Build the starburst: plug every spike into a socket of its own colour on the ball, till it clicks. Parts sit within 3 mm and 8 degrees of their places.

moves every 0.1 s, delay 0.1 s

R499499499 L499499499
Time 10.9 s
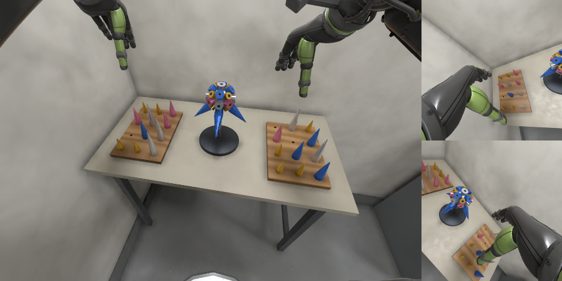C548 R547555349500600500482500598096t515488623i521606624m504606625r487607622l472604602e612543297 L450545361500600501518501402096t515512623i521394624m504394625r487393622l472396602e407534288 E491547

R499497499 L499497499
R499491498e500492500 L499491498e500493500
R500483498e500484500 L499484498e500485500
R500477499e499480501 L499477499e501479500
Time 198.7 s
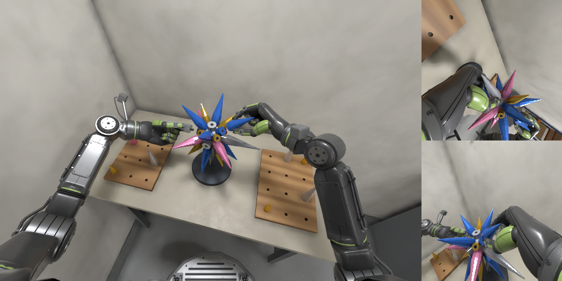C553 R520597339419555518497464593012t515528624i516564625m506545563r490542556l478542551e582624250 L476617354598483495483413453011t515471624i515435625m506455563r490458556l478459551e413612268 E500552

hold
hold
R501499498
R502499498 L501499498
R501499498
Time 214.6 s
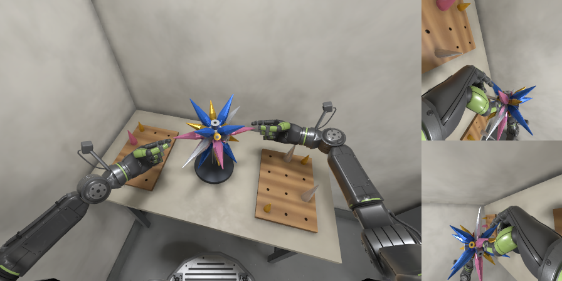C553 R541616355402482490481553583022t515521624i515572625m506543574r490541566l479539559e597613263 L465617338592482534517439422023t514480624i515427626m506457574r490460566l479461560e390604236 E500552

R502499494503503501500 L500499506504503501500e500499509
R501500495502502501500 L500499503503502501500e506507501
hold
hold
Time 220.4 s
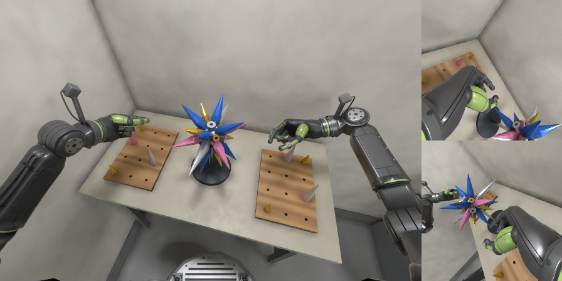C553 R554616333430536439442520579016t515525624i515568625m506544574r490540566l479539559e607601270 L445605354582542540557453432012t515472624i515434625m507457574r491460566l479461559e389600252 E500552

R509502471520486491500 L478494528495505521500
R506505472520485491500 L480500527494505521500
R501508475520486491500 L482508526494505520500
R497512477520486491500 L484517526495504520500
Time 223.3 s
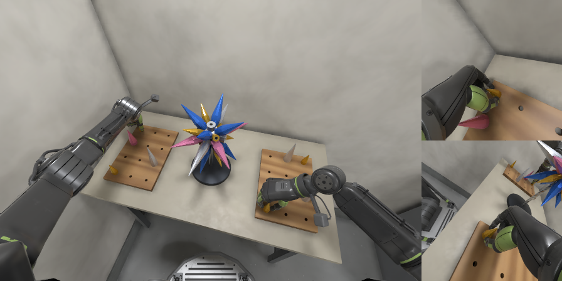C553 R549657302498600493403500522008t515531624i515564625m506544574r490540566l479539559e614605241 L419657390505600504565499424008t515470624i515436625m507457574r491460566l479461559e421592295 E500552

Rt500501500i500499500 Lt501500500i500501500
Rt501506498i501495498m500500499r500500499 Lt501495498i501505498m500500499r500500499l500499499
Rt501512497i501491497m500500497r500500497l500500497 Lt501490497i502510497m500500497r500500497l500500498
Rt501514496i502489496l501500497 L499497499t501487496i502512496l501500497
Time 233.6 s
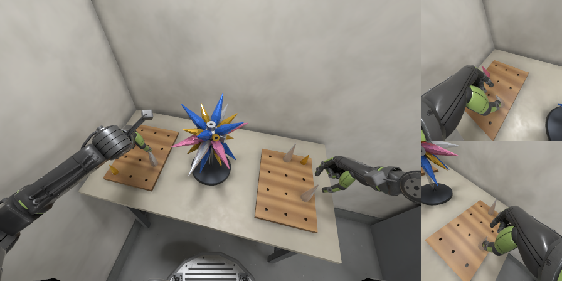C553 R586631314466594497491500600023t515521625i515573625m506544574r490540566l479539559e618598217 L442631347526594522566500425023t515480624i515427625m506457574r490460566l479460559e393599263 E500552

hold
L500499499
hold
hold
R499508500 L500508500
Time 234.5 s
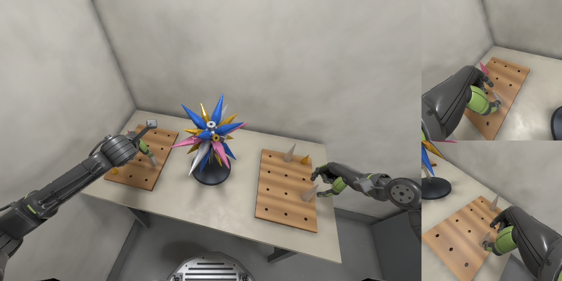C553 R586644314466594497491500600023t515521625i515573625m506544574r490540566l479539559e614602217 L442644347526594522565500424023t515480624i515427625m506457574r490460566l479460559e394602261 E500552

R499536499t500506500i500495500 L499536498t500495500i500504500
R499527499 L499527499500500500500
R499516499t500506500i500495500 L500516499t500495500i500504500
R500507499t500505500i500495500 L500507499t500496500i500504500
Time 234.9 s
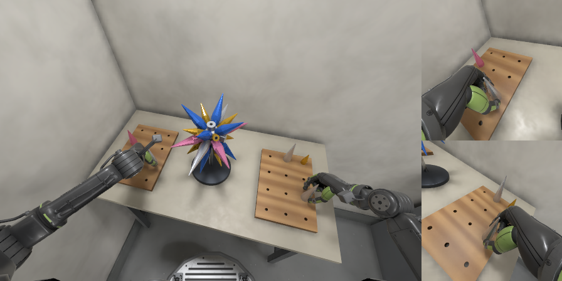C553 R586656314466594497491500600016t515526625i516569625m506544574r490540566l479539559e611606217 L442656347526594522565500424017t515475624i515430625m506457574r490460566l479460559e397606258 E500552

R500501499500500500500t500501500i500495500 Lt500496500i500504500
Ri500495500 Lt500496500i500504500
Rt500504499i500498499 Lt500496500i500505500
Rt500509498i500494498m500500499r500500499l500500499 Lt500497499i500504499
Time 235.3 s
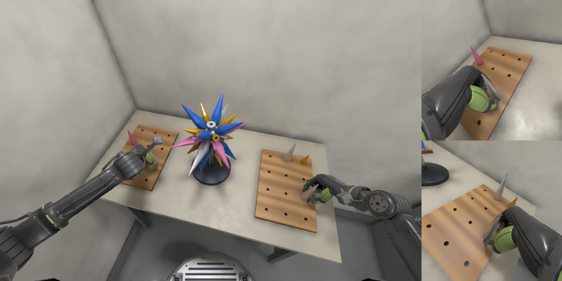C553 R586657314466594497491500600014t515526625i515566626m506544574r490540566l479539559e611606217 L442657347526594522565500424012t515472625i515433626m506457574r490460566l479460559e397606258 E500552

Rt501514496i501489496m500500497r500500497l500500497 Lt501492498i501508498m500500497r500499498l500500498
R499498500t501515496i502487496l501500497 L499498500t501488496i502512496r500500497
R500490500m500500497r500500497 L499492500m500500497r500500497l501500497
R500480500500501501500m500500497r500500497l501501497 L500484500500500499500t501487497i501513497m500500497r500500497
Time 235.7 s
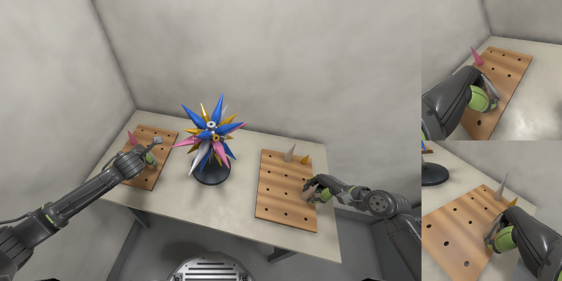C553 R586656314466594497491500600011t515528624i516565625m506544571r490540563l479539556e611606217 L442656347526594522565500424010t515471624i516435625m506457571r490460563l479460557e397606258 E500552

R497471501499503505500m500500497 L501475500499500497500t501487497i501512497m500500497r500500497l501499498e493491506
R494468502497507511500m500500497r500500497 L503470501497500494500m500500497r500500497l500500498e492488508
R491474503495511516500m500500497r500500497l500500498 L507473503495500488500m500500497r500500497l500500498
R489483504494513520500 L510479504493501482500
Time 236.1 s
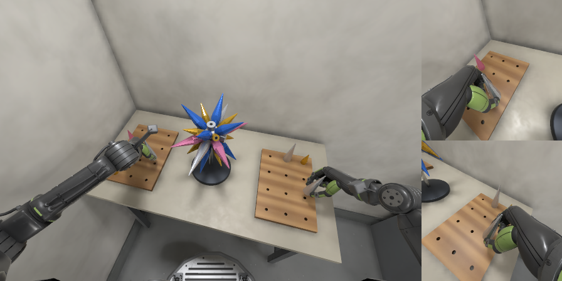C553 R584645315455589497499503600011t515528624i516565625m506544568r491540560l479540554e613604217 L444646348532593520565493425010t515471624i515435625m506457568r490460560l479460555e395603260 E500552

R488488505494514522500m500500497r499501498l500501498 L511484505492501479500m500500497r500499497l500499498
R487489504494514522500 L512485505492500479500
R487489504494514522500 L513486505492500479500
R487489504494514522500m500501498r500501499l500501499 L513486504492501479500m500499498r500499499l500499498
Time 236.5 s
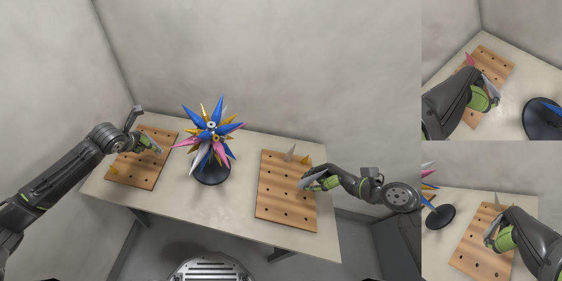C553 R577638317426567502519518597011t515528624i516565625m506544564r490541557l479541552e607609217 L451638350563577508557462427010t515471624i515435625m506457565r490459557l478459553e394601263 E500552

R484489504494514522500 L512487504492501479500
R481488505494514522500 L513487504492500479500
R477488507494514522500r500502499 L513487504491500479500m500499499r499499499
R472488509494514522500 L513487504492501479500
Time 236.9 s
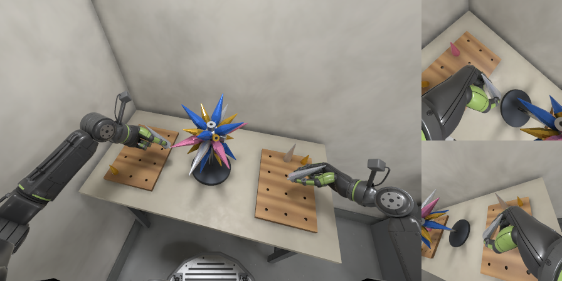C553 R568633320409539515530536588012t515528624i516565625m506545563r490542556l478541551e599615215 L458631352584554500540437433011t515471624i515435625m506455563r490458557l478458551e396601265 E500552

R467487510494514522500 L514487504492501479500
R463487511494514522500e464519501 L514488504492500479500
R461486512494514521500e459519503 L514488504492500479500
R461486512494514521500e457516503 L514488503492500479500
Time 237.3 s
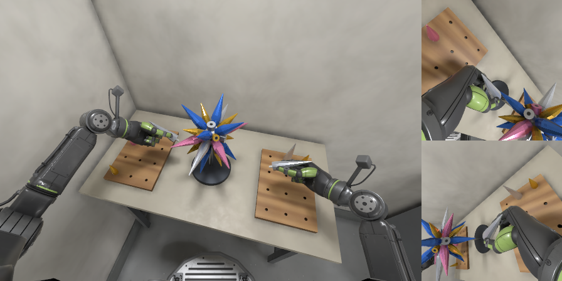C553 R552626326406510533533555577012t515528624i516565625m506545563r490543556l478542551e584622215 L465625354597523495516420441011t515471624i515435625m506455562r489458556l478458551e401604268 E500552

R461486512494514522500e465511501 L515487503492501479500
R461486512494514522500e473507501 L515488503492501480500
R463487511494513520500e474506502 L515490502493500483500
R466489509495511517500e471505504 L514492500495500486500
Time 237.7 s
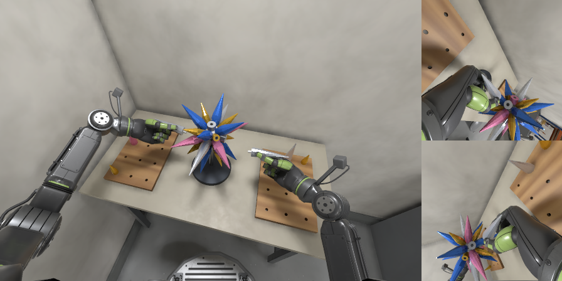C553 R537620331414488550528570566012t515528624i516565625m506545563r490543556l478542551e573626216 L470619356600495493492414450011t515471624i515435625m506455562r489458556l478458551e407607270 E500552

R473492507497507511500e478504505 L513494498497500491500
R481495505498504506500e489502506 L511496497498500495500
R491497503 L507498497
hold
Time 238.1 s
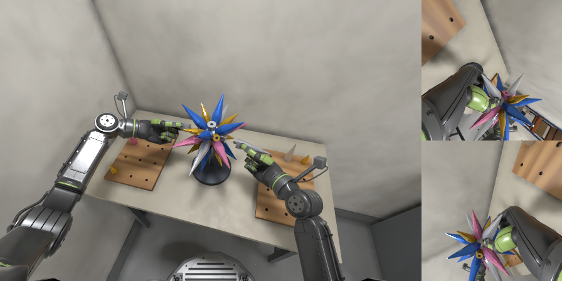C553 R526617335422478559524577559012t515528624i516565625m506545563r490543556l478542551e564628218 L476617355598483493481413454011t515471624i515435625m506455562r489458556l478458551e412610270 E500552

L501499499
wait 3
R501500499 L501498499
R502500499 L502498499
hold
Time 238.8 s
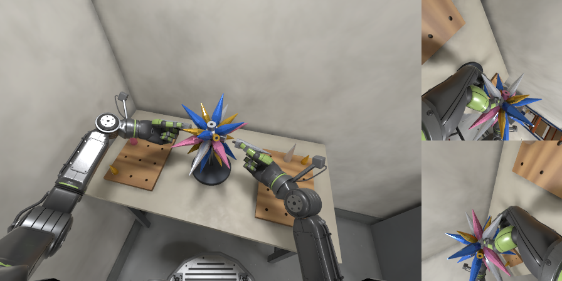C553 R527617335422478559524577559012t515528624i516565625m506545563r490543556l478542551e564628218 L476617355598483493482413454011t515471624i515435625m506455562r489458556l478458551e412610270 E500552

hold
hold
R494497500501500501500e504500502 L502498498
R489496501e506501505 L504497496
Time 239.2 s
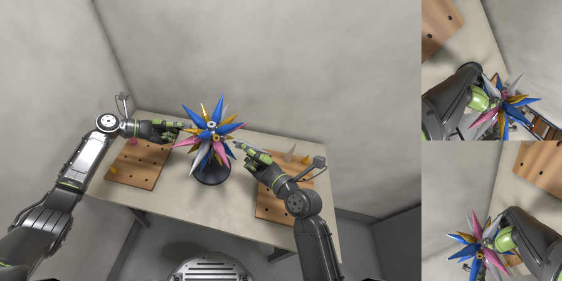C553 R527617335422478559524577560012t515528624i516565625m506545563r490543556l478542551e564628218 L476617355598483493482413454011t515471624i515435625m506455562r489458556l478458551e412610270 E500552

R490497502500499501500e504501506 L506497496500500501500
R492498502e502501506 L506497496t500488496i502513496r500499500
R494499502e502500505 L505497497
R494499501e503500504 L506499497
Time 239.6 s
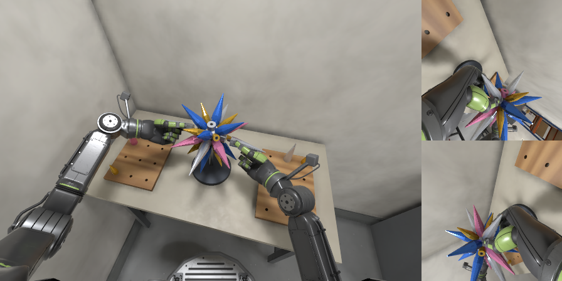C553 R522616336422477558522577560012t515528624i516565625m506545563r490543556l478542551e566628220 L478616354598484493482413454011t515471624i515435625m506455562r490457556l478458551e411610270 E500552

R495499501e502501504 L507498496
R495499501t502513497e501501504 L507499496
R494499502e502501505 L506499496
R494499502e502500505 L506499497
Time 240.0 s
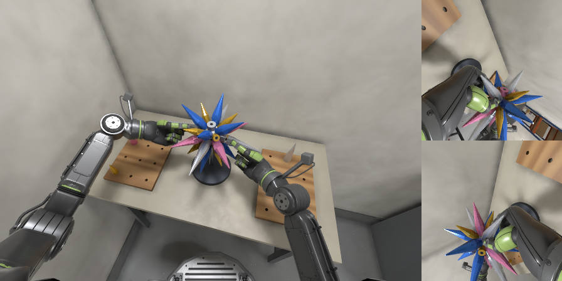C553 R519616337422477558522577560012t516528624i516565625m506545563r490543556l478542551e567628223 L481616353598484493482413454011t514471624i515435625m506455562r490457556l478458551e412611269 E500552

Re501500503 L504499498
hold
hold
R497499500t502522492i503480493m500500501r500500501l500500501e500500502 L503499497t502478493i503520493m500500501l500500501
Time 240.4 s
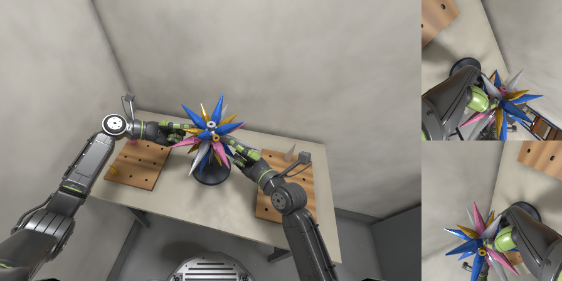C553 R518616338422477558522577560012t516528625i516565625m506545563r490543556l478542551e567628223 L482616353598484493482413454011t514471624i515435625m506455562r490457556l478458551e412611269 E500552

R494499501t503533486i505470487e500501504 L506499496t504467487i505530486
R492499502t503535485i505468486e499501506 L509499495t504466486i506532485
R489499503m500500499r500500499l500500499e497501507 L512499494l501500500
R486499504e495501508 L515499493
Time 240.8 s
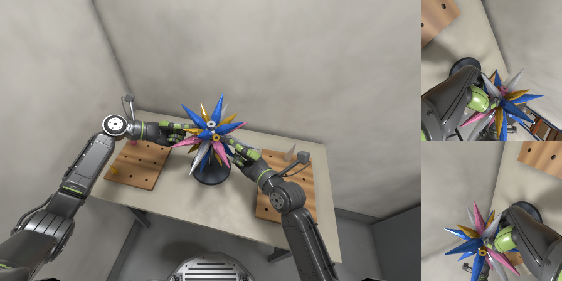C553 R518616338422477559523577560011t517529624i516565625m506545563r490543557l478542552e568628225 L483616353599484495483413453010t515471624i515436625m506455563r490457556l478458552e412612269 E500552

R484499505e494502510 L517499492t504466486m500500499
R484499505e495502510 L518499492
Re497502510 L517499492
R491499503e505500508 L512499495
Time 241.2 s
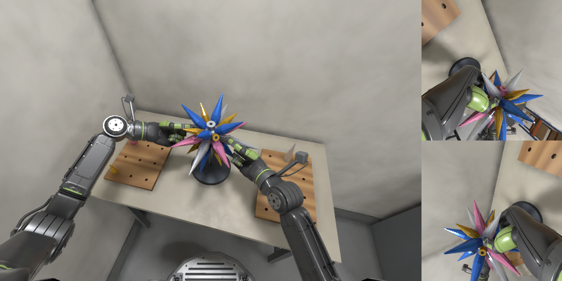C553 R517616339423477559523576560011t518528624i516564625m506545563r490543556l478542551e571628226 L483616353599484495484413453010t516470624i515435625m507455562r490457556l478458551e412612269 E500552

R496499500e512499507 L506499497
R497498500e508499505 L505499497
Re501500504 L506499497500501500500
hold
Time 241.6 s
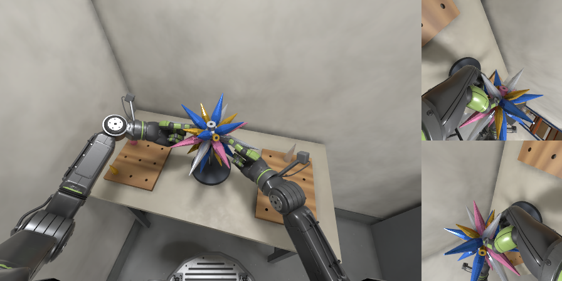C553 R518616338422477558522577560011t517528624i516564625m506545563r490543556l478542551e575627226 L483616352598484494483413453010t515471624i515436625m507455562r490457556l478458551e412612269 E500552

hold
R499499499 L502499498
R502499498 L499499499
R504499497500500500500 L498499500
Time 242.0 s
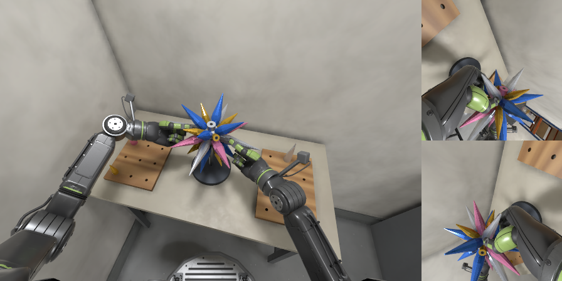C553 R518616338422477558522577560011t517528624i516564625m506545563r490543556l478542551e576627226 L482616352598484493482413453010t515470624i515436625m507455562r490457556l478458551e412612269 E500552

R505499497 L497499500
Ri505467485 L496499500
hold
hold
R504500501501496500500t504533486i505468485 L498500496500495501500t505468486i506531486
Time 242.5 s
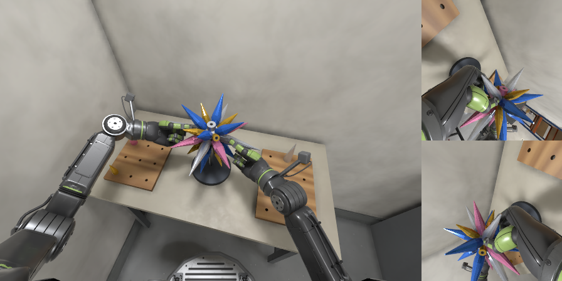C553 R518616337422477558522577560011t516529624i517565625m506545563r490543556l478542551e576627226 L482616352598483493482413453010t515470624i515436625m507455562r490457556l478458551e413611269 E500552

R503499505501492500500i504469486 L498500492500491501500
R504499508501487500500 L498500488500487500500t504469487i506530487
R504499511501484500500t504533487i505472488 L497500485499484500500
R505498513500483500500 L499500483499484500500t503471488e487505469
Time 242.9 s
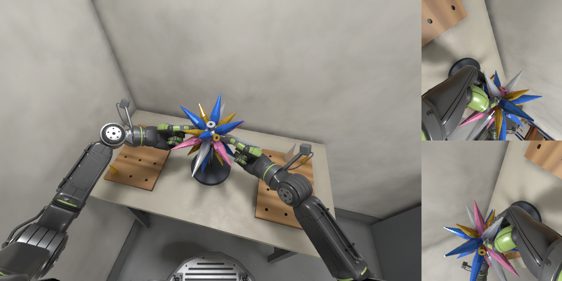C553 R518616340413477543511577563011t516528625i516563625m506545563r490543556l478542551e594621238 L481616349598484512492413451010t516470624i515435625m507455562r490457556l478458551e409614259 E500552

R504498513500482500500 L500500483499484500500
R504499513500484500500 L501500483499485500500
R505499513500487499500e520472534 L503500484500486500500i506529487
R504499513500486499500e501490523 L503500485500486500500
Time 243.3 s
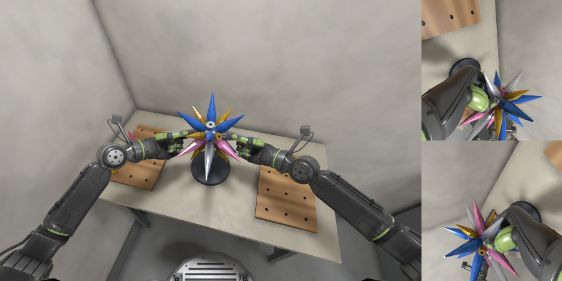C553 R519617344406477524498577563012t516527625i516563625m506545563r490543556l478542551e609607254 L481616345594484532502413450010t516470624i515435625m507455562r490457556l478458551e406616249 E500552

R501499514501484500500i504474489e489501520 L503500484499484500500
R500498515501483500500 L504500484499483500500
R499498514500483500500 L505500484500483500500
R498497513500484501500 L504499485500484500500
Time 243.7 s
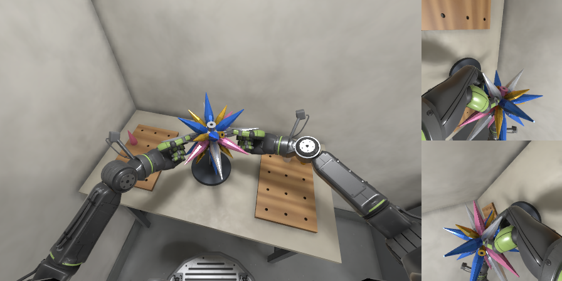C553 R519617349403478498481577560012t517527625i518563625m506545563r490543556l478542551e604606266 L483616340582484555516414452010t516470624i515435625m507455562r490457556l478458551e419624234 E500552

R497497511501487501500 L504499487499486499500
R498497507501491500500 L502499491499491499500
R499497503t504534486 L501499494500496500500
hold
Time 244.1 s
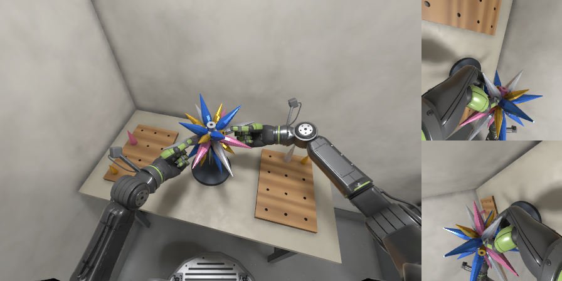C553 R518617351404477484472577557012t517527625i518563625m506545563r490543556l478542551e599606273 L483616337573484566522413455010t515469624i515435625m507455562r490457556l478458551e430627226 E500552

R499497501
hold
R500497502t502518495i500486495 L498500496t501485495i503516495
R502497502t500501500i500499500 L496500496t500501500i500501500
R506497504t500498500i501502500 L493500494t500502500i500498500
